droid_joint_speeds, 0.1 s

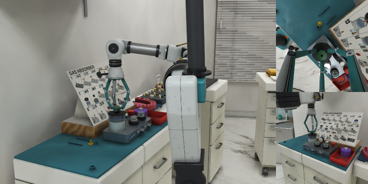R joints 67 95 -56 99 -87 97 -91, 389 -532 167, 0 0 -100, 9 -100 0, 45, tips 0 -29 199, 25 14 199, -25 14 199. Torso joints 322. Base. Camera -52 1101 665, 19 -95 -24, -98 -20 -1

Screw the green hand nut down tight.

[-0.07, 0.00, 0.07, -0.01, 0.00, 0.00, -2.06, 0.74, 0.000, 0.000, 0.000, 0.000, 0.000, 0.000, 0.000, 0.000, 0.000, 0.000, 0.000, 0.000, 0.00]
